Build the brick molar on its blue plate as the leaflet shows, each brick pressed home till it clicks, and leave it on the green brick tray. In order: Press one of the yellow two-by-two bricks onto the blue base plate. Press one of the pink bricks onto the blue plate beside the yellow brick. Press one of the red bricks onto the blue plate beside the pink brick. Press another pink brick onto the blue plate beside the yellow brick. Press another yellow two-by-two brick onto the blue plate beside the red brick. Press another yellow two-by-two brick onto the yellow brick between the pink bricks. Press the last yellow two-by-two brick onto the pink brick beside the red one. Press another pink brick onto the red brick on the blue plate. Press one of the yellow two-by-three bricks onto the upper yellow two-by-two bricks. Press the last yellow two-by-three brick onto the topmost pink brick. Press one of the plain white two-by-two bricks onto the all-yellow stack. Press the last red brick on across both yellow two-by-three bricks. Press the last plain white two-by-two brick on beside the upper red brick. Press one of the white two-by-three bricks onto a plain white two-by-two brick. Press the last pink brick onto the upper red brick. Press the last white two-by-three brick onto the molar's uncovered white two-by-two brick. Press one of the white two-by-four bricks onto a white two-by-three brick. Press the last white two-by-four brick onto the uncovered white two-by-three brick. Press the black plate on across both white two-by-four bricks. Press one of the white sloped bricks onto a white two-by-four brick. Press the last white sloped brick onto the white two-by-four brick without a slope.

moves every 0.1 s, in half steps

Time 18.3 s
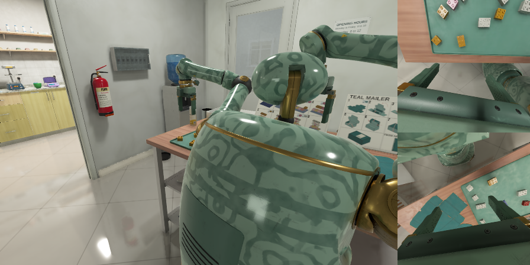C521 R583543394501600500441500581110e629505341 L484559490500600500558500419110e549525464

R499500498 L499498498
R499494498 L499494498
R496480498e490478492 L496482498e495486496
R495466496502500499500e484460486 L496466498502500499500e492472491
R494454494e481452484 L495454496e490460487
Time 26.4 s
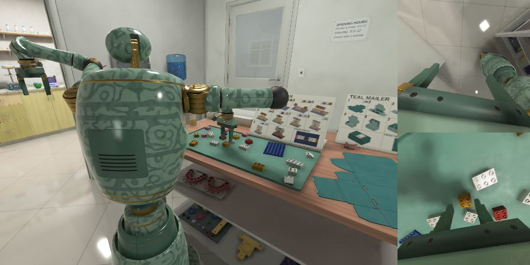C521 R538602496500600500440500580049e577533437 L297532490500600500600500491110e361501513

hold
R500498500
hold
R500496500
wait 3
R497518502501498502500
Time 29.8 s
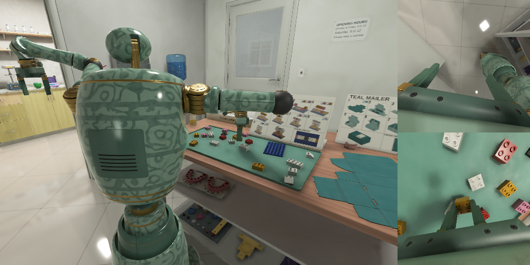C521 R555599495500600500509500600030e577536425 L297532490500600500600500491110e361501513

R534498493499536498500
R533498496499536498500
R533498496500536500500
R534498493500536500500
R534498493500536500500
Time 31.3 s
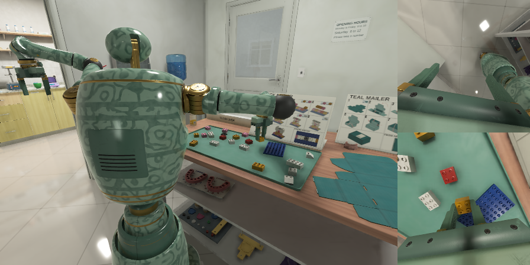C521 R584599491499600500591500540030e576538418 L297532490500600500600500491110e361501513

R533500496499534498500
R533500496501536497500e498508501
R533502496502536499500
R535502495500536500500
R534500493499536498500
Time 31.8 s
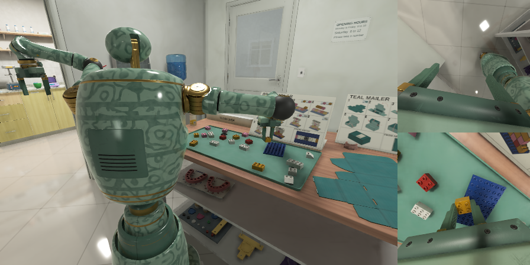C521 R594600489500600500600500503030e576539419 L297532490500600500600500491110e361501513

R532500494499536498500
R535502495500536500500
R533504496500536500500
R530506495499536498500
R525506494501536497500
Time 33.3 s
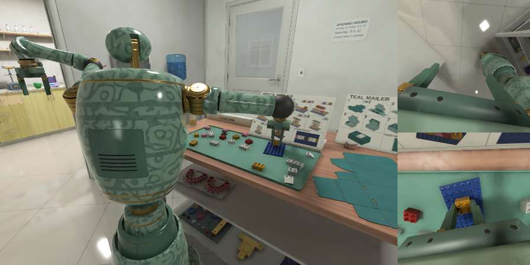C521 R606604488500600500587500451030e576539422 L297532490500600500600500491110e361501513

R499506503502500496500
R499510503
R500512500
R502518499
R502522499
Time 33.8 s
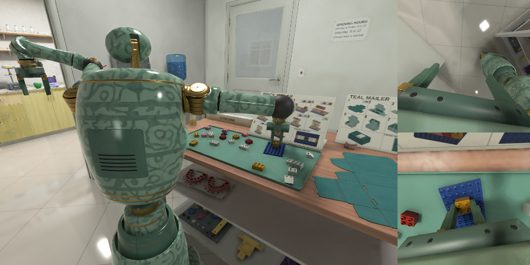C521 R606607488501600501587499451030e576539422 L297532490500600500600500491110e361501513

R501520497
R501520497
hold
hold
R501510497
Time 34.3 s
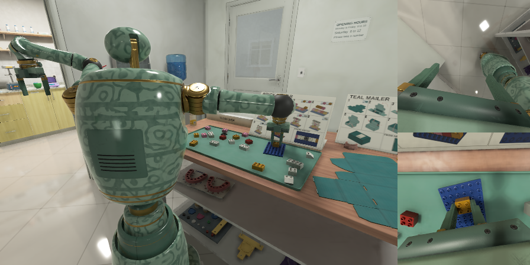C521 R606607488501600501587500451030e576539423 L297532490500600500600500491110e362501513

R501500497500500500518
R499498498
hold
hold
R500496500
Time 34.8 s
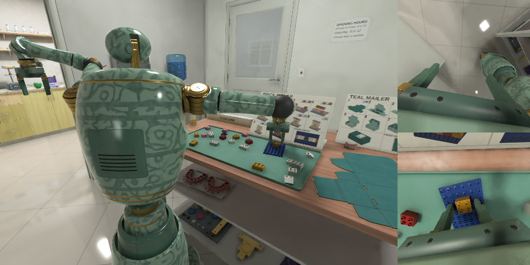C521 R606607488501600501587500451048e576539422 L297532490500600500600500491110e361501513

R500480500
R497462502
R478466518500504500500
R458478538500506500500
R444486554500508500500
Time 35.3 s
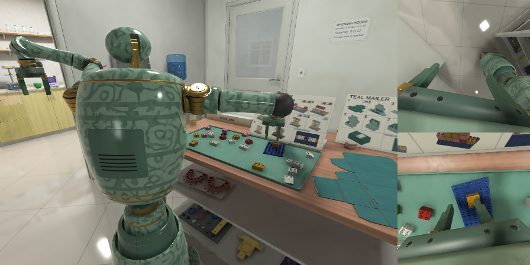C521 R599600494501600502586500448048e576538423 L297532490500600500600500491110e361501513

R434488560500510500500
R429488563500510500500
R425486565500510500500
R425488568501508502500
R425492568501508502500
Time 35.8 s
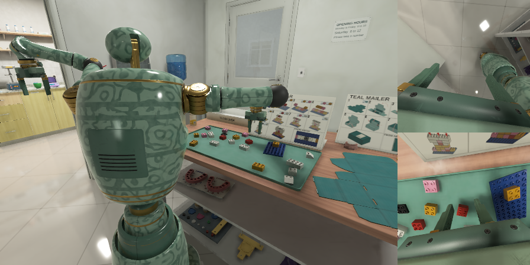C521 R579597513501600501580500441048e577532438 L297532490500600500600500491110e361501513

R425494568500510500500
R425494568500510500500
R425496568501510502500
R425500565501510502500
R425502568503510501500e470482580
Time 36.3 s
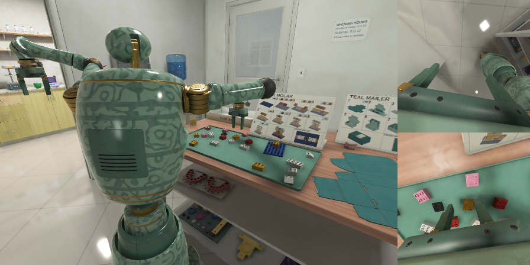C521 R558596532501600501574500433048e573527459 L298532490500600500600500491110e361501513

R425504568502510499500e464486582
R426504567500508500500
R425508568501508502500
R426510567501510502500
R425512565500510500500
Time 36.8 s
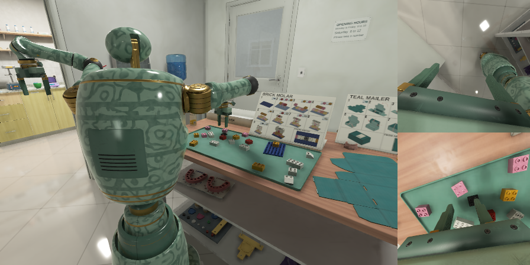C521 R539598549501600500568500427048e561526482 L298532490500600500600500491110e361501513

R426512567502510499500
R426514567502510499500
R434516560503510501500
R441516553503508501500
R457512541502508499500
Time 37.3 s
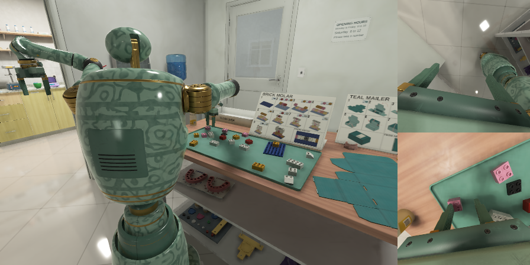C521 R518603567501600501561500421048e542530499 L297532490500600500600500491110e361501513

R470508528502506499500
R485504514500504500500
hold
hold
hold
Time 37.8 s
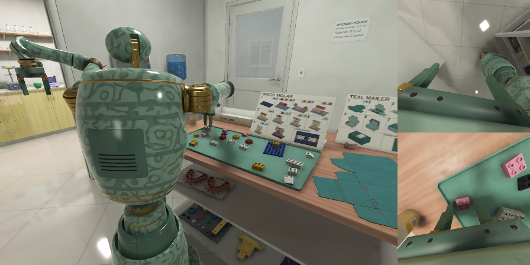C521 R515604570501600500558500419048e536532503 L297532490500600500600500491110e361501513

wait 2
R499506498
R497514499503500501500
R497518499
R499516498
R499510498
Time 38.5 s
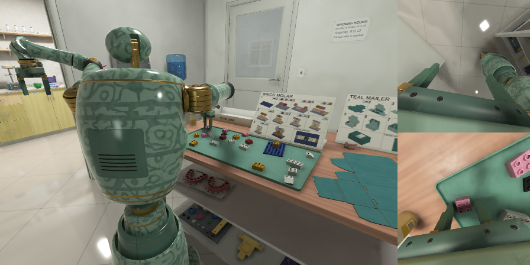C521 R515607570501600501558501419048e537534502 L297532490500600500600500491110e361501513

hold
hold
R502498499500500500460
R502498499500500500460
R500498500500500500460
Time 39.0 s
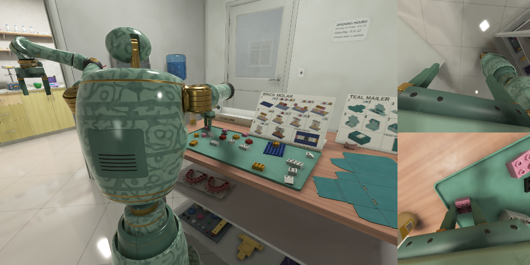C521 R515608570501600501558501419032e536534502 L297532490500600500600500491110e361501513

R500498500500500500490
R499496498500500500490
R499478498500500500490
R504460495
R518460479500496500500
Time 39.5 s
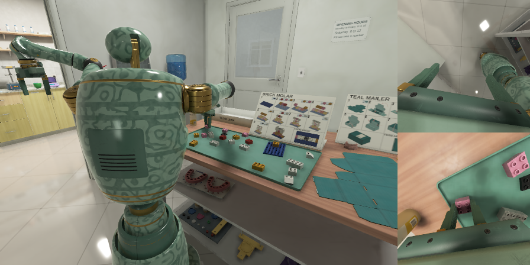C521 R515603570501600502558501419030e538532502 L297532490500600500600500491110e361501513

R537468461500494500500
R553478446498492501500
R565484434498490501500
R568486427500490500500
R573484424499490498500
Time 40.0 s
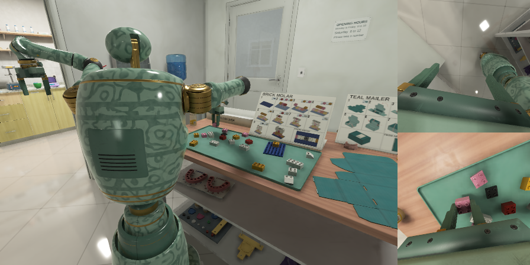C521 R528598557501600502564501423030e556526488 L297532490500600500600500491110e361501513

R573484424497490499500
R573486424498490501500
R573488424498490501500
R575490423497490499500
R575492423497492499500
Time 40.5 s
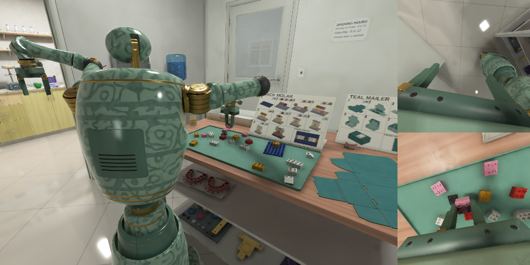C521 R550594534501600502572500431030e571525465 L298532490500600500600500491110e361501513

R575494423499490498500
R575496423500490500500
R575498423498490501500
R573502424497490499500
R575504423499490498500
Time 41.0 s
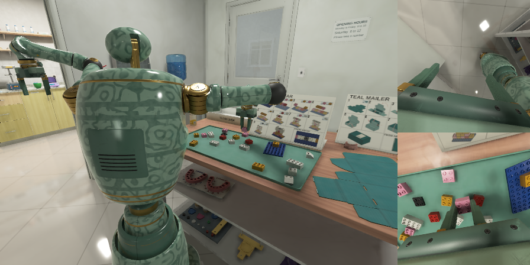C521 R570593513501600501578500438030e577531440 L297532490500600500600500491110e361501513

R575504423499490498500
R575506423499490498500e494534426
R573508424499492498500e493536432
R573512424498492501500e490528438
R569512429497490499500e489520448
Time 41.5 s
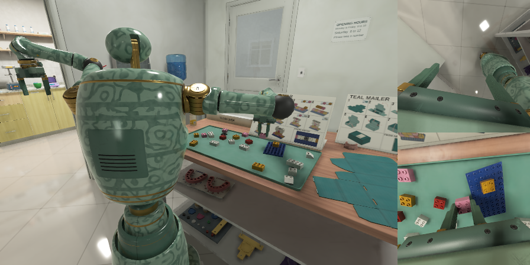C521 R591596492501600502584500445030e576539420 L297532490500600500600500491110e361501513

R559512440499490498500
R545510455499492498500
R532508468499494498500
R517508482
R505510492500498500500
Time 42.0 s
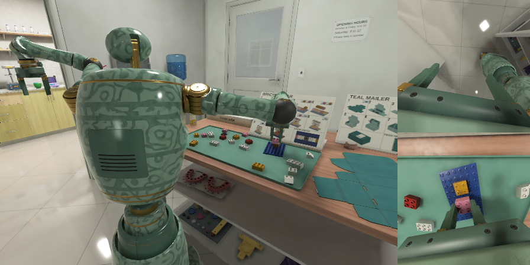C521 R602599481501600501587499451030e574542413 L297532490500600500600500491110e361501513

hold
R500502500
hold
hold
R498506501
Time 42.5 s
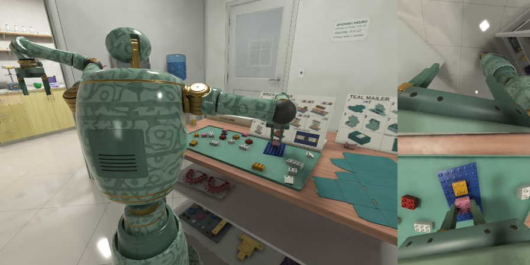C521 R602600481501600501587499451030e574542413 L297532490500600500600500491110e361501513

R499514503
R501516502
R501516502
R501514502
R501512502
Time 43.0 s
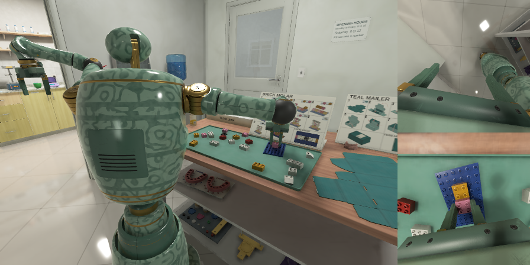C521 R602605482501600501587499451030e574542414 L297532490500600500600500491110e361501513

R502510499
R502510499
R499518498e499510503
R500522500
R500520500
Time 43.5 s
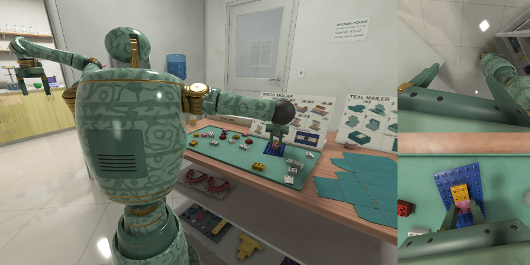C521 R602607482501600501587499451030e574543414 L297532490500600500600500491110e362501513

R499520498498500501500
hold
hold
R499510498
R499500498500500500518
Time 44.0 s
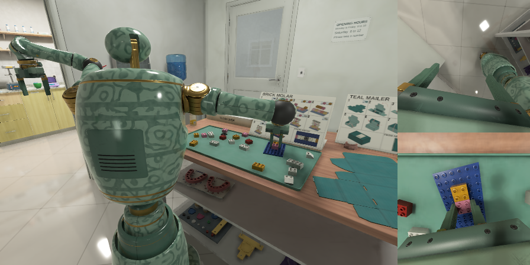C521 R602607482501600501587500451030e574543414 L297532490500600500600500491110e361501513

R499498498
hold
hold
R500496500
R501478502
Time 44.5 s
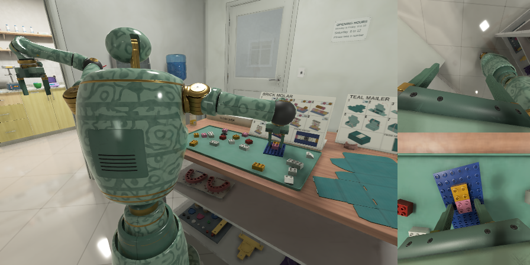C521 R602606482501600502587500451048e574543414 L298532490500600500600500491110e361501513

R497462502500502500500
R478470514500510500500
R460486530500520500500
R446494543498528501500e505500523
R435498547498532501500
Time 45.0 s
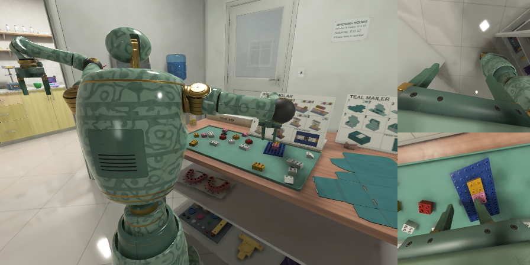C521 R593600489501600501578499437048e575541416 L297532490500600500600500491110e361501513

R432500549500534500500
R430504551500534500500
R434508548501534502500
R444512542501534502500
R456512532501530502500
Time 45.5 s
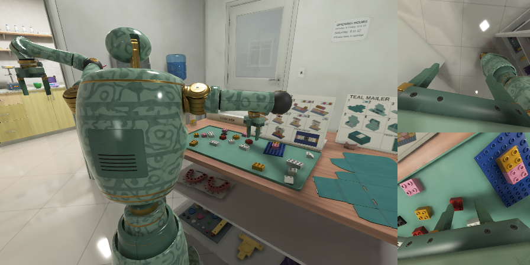C521 R575602502501600500554499416048e577536428 L297532490500600500600500491110e361501513

R469508522501524502500
R485504510500514500500
R497500502
hold
hold
R500512500
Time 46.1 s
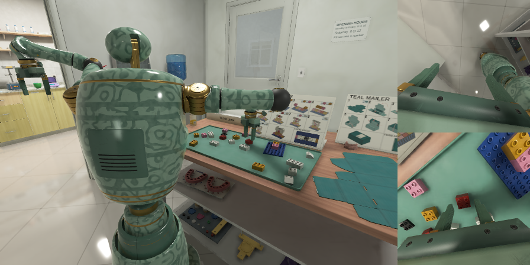C521 R572603504501600500546500411048e577535432 L297532490500600500600500491110e361501513

R501524502503502501500
R501524502
R502518499500500500500
hold
hold
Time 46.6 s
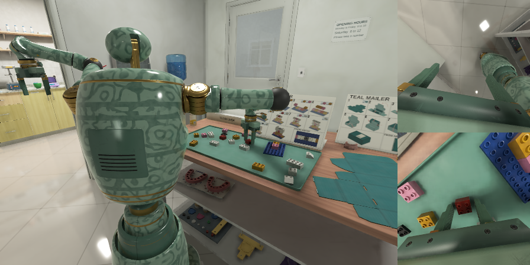C521 R573609504501600501546500411048e577534434 L297532490500600500600500491110e361501513

R499500498500500500460
R499500498500500500460
R500498500500500500460
R500498500500500500490
R500496500500500500490
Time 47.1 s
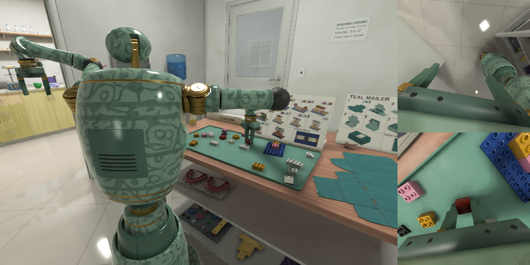C521 R573608504501600501546500411030e577534434 L297532490500600500600500491110e361501513

R499478498500500500490
R502460496500498500500
R514460482500490500500
R528470466500480500500e498508459
R544480449500472500500e497510446
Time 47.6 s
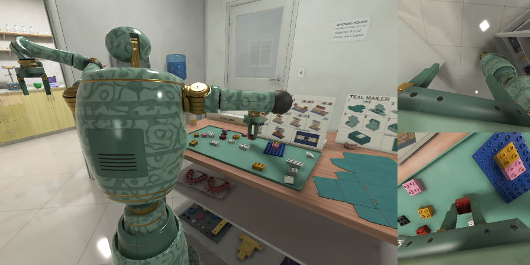C521 R576600500501600501553501415030e577536427 L297532490500600500600500491110e361501513

R554486436500468500500
R559492428497466499500
R561492427497466499500
R558496431499466498500
R551498438500466500500
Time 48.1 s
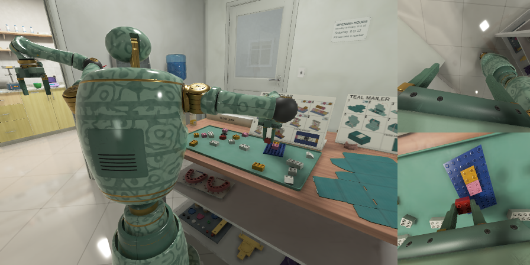C521 R592598482501600501577500436030e573539410 L297532490500600500600500491110e361501513

R540500454500470500500
R528504469499476498500
R514508484499486498500
R504510495
hold
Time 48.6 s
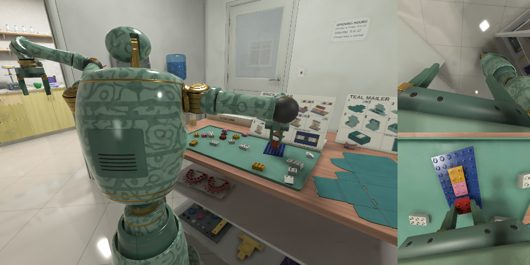C521 R598600474501600501587499451030e572538406 L297532490500600500600500491110e361501513

hold
R497500499
hold
R500500500
R500506500
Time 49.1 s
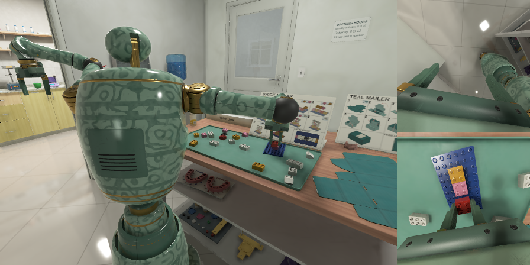C521 R598600474501600501587499451030e572538406 L297532490500600500600500491110e361501513

R500514500e502512503
R501516502
R501516502
R500514500
R501512502
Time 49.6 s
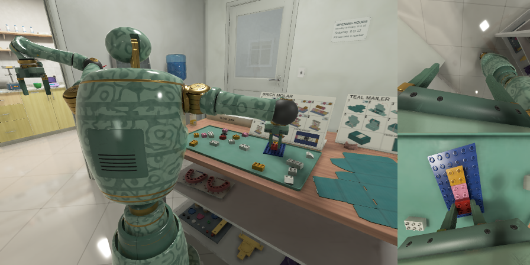C521 R598605474501600501587499451030e572540406 L297532490500600500600500491110e361501513

R501512502
R500512500
R500516500500498500500
R500522500
R500520500
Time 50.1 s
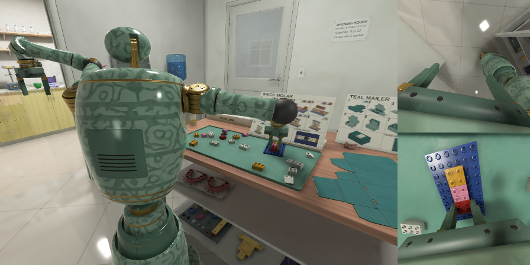C521 R598607475501600501587500452030e572540407 L297532490500600500600500491110e362501513

hold
hold
R499508498
R499500498500500500518
R499498498
hold
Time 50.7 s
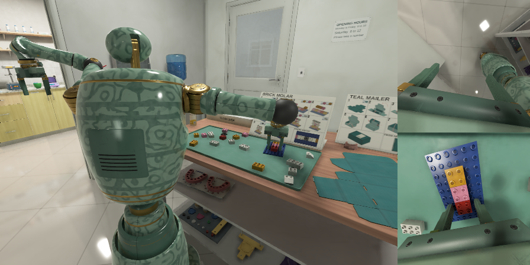C521 R598607475501600501587500452048e572540407 L298532490500600500600500491110e361501513

hold
R500496500
R500480500
R497462502500502500500
R476466515500506500500
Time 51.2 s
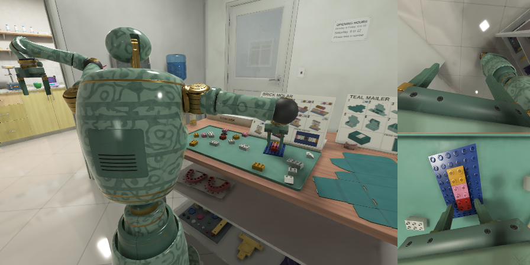C521 R598603475501600501587500451048e572539406 L298532490500600500600500491110e361501513

R455478530500512500500e506502513
R438486541500518500500e508504524
R426488548500522500500e508500532
R420488552500522500500e511498540
R418488553501522502500e512494546
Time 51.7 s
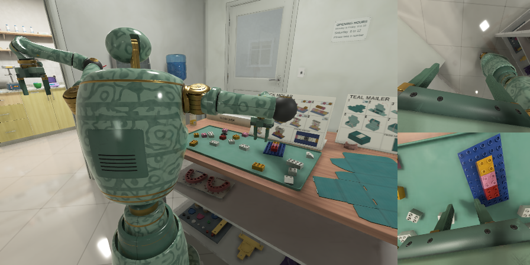C521 R580598487502600501578499437048e574539413 L297532490500600500600500491110e361501513

R417490556501522502500e513488555
R417494556501522502500
R416494554501522502500
R414496556501522502500
R416498554501522502500
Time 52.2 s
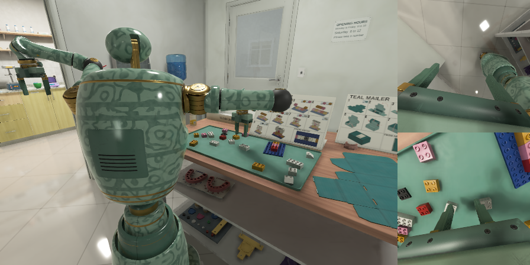C521 R559597500501600501564500423048e577534432 L298532490500600500600500491110e361501513

R418502553501522502500
R416504554501522502500
R415504557501522502500e480474600
R417508556500522500500
R419510555500522500500
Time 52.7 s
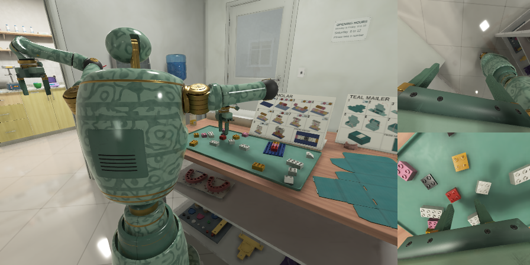C521 R534598517501600500545500411048e573527459 L297532490500600500600500491110e361501513

R418512553501522502500
R418514553503522501500
R426514551503522501500
R432514547501522502500
R450512533501518502500
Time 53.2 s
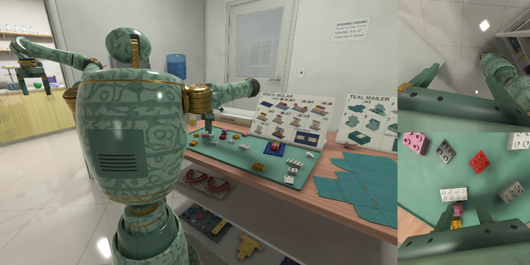C521 R512602532501600500525500403048e561529481 L297532490500600500600500491110e361501513

R467508523503516501500
R483504511
R495500503
hold
hold
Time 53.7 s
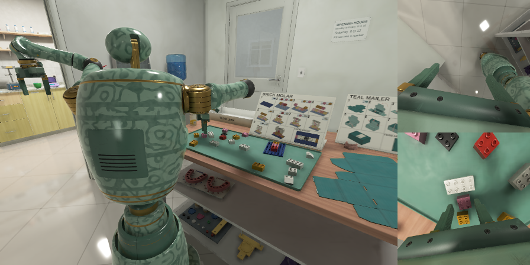C521 R508603535501600501518501402048e558530485 L297532490500600500600500491110e361501513

hold
hold
hold
R501500497
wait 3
R497512499498502501500
R496524498498504501500
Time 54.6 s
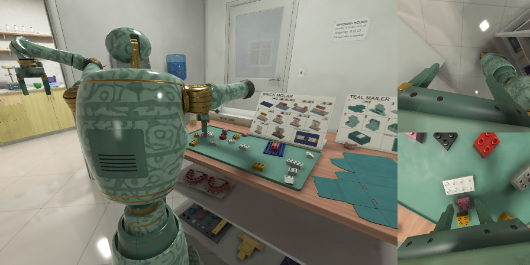C521 R507605534501600500517500401048e558531485 L297532490500600500600500491110e361501513

R497524499
R500518500
Re498498501
hold
hold
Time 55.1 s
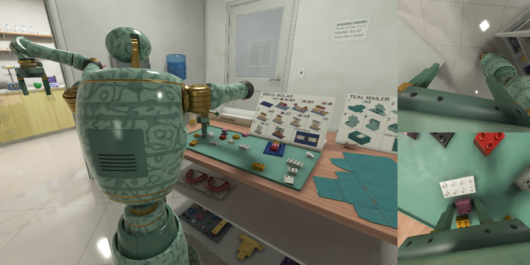C521 R507608535500600501516501401048e557532486 L297532490500600500600500491110e361501513

R499500498500500500460
R499500498500500500460
R499500498500500500460
R500498500500500500490
R500496500500500500490
R500478500500500500490
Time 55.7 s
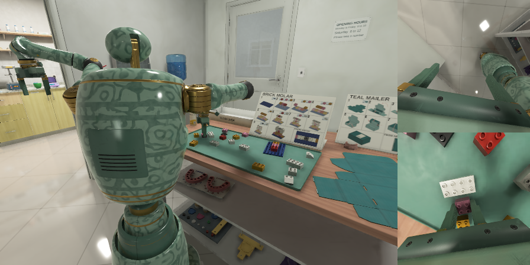C521 R507608535501600500516500401030e557532486 L297532490500600500600500491110e361501513

R503460498500498500500
R522458491500494500500
R543464483500488500500
R566476473500482500500
R581486468500478500500
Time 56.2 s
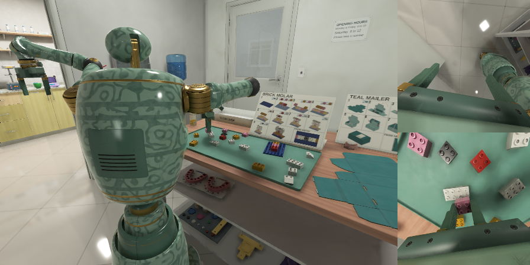C521 R516599531500600501525501403030e563527478 L297532490500600500600500491110e361501513

R591490465500478500500
R594488462499478498500
R594488462499478498500
R595488464499478498500
R595490464499478498500
